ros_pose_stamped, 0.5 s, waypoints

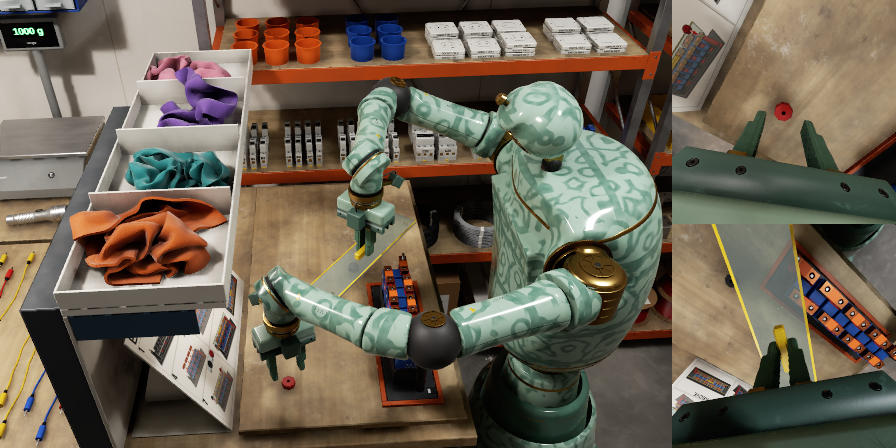R 453 -4 206, 0 0 -100, -78 63 0, 12. L 623 197 73, -1 0 -100, -92 -39 1, 46. Base. Camera 558 1042 1077, -3 -79 -61, -100 6 -2
right_pose: {position: {x: 0.4526, y: -0.0045, z: 0.2060}, orientation: {x: 0.430, y: -0.903, z: 0.002, w: 0.001}}
right_gripper: {position: 0.0115}
left_pose: {position: {x: 0.6235, y: 0.1969, z: 0.0734}, orientation: {x: 0.834, y: -0.551, z: -0.003, w: 0.003}}
left_gripper: {position: 0.0461}
base: {forward: 0.0000, left: 0.0000, turn_left: 0.000}

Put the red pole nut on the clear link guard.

right_pose: {position: {x: 0.3863, y: 0.0797, z: 0.1863}, orientation: {x: 0.689, y: -0.725, z: 0.000, w: 0.001}}
right_gripper: {position: 0.0065}
left_pose: {position: {x: 0.6234, y: 0.1972, z: 0.0734}, orientation: {x: 0.834, y: -0.552, z: 0.000, w: 0.001}}
base: {forward: 0.0001, left: -0.0001, turn_left: 0.000}
